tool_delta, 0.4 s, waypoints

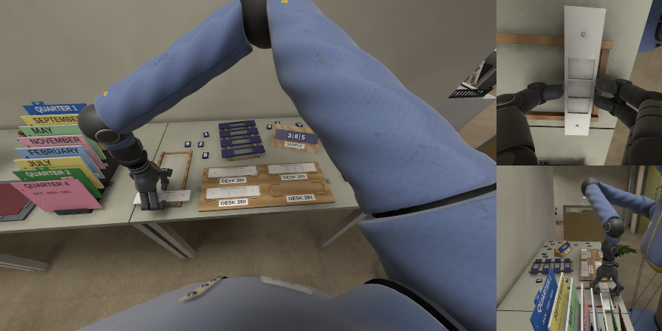R -342 586 333, -1 100 -1, 7 -1 -100, 47, tips 0 -35 159, 15 34 160, -15 34 161. Base. Head 1 50. Camera 606, 0 76 64, 100 0 0

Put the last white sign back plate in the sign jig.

R500500502500500500494t500504500i500495500m500496500 B500500500
